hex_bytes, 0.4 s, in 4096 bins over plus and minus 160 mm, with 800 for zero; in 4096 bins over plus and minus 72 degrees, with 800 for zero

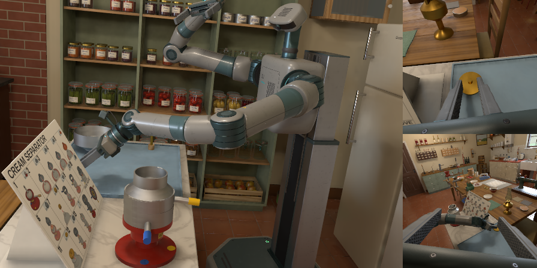R -37 3 1614, -35 32 -88, -86 27 44, 128. L -377 530 1257, -73 68 -10, -13 0 99, 32. Base. Camera 601, 3 28 96, 100 -9 0

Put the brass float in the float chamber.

8008008008008008000007FF80297C800800800BF1800800800
